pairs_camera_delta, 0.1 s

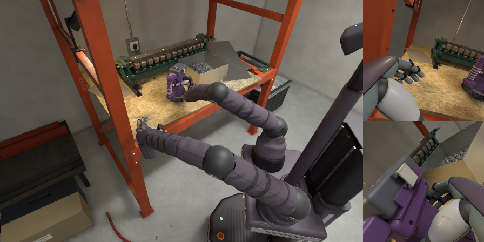R -29 -280 1446, -84 -15 52, 51 -55 66, 84, tips 12 -9 141, 21 88 141, 5 92 141, -12 95 136, -28 90 121. L -138 24 1105, 37 -12 92, 83 49 -27, 114, tips 15 24 137, 21 -110 140, 4 -109 140, -13 -110 136, -28 -111 118. Camera 922, -1 -73 -68

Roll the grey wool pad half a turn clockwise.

R: position x=-1 y=+4 z=+3 rotation rx=-0.8 ry=-0.1 rz=+0.2 grip=-12 thumb thumb_x=+0 thumb_y=+3 thumb_z=+1 index index_x=+0 index_y=-2 index_z=+0 middle middle_x=+0 middle_y=-1 middle_z=+0 little little_x=+0 little_y=+0 little_z=+0 | L: position x=+0 y=+0 z=+0 thumb thumb_x=+0 thumb_y=+0 thumb_z=+0 index index_x=+1 index_y=+0 index_z=+0
